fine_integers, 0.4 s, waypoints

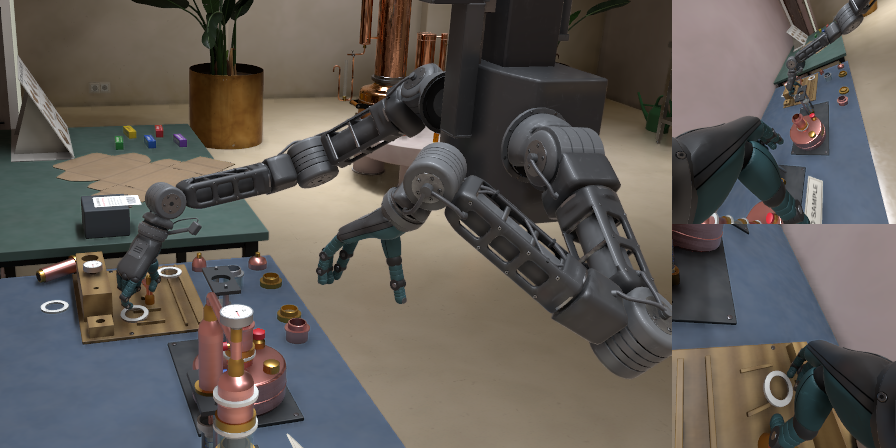R 644 -344 38, -3 -24 -97, 74 64 -19, 37, tips 15 11 114, 15 83 115, 6 44 75, -10 40 66. L 390 300 332, 0 0 -100, -58 82 0, 96, tips 15 12 123, 21 -106 124, 4 -106 125, -13 -107 122. Base. Camera 839 1360 851, -33 -88 -35, -94 33 5
64353,-34413,3808,12509,27826,-3669,3707,1461,1105,11369,1464,8271,11476,599,4353,7466,-969,4018,6639,38981,29954,33228,9500,-29935,76,9600,1505,1200,12308,2110,-10565,12424,397,-10619,12530,-1254,-10690,12154,0,0,0

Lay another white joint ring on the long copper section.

65820,-33408,3818,18485,24676,-2753,3691,1451,1102,11370,1524,8350,11392,597,4355,7477,-967,4018,6649,38979,29946,33240,9500,-29934,77,9600,1504,1197,12309,2111,-10565,12424,396,-10618,12530,-1256,-10689,12154,0,0,0
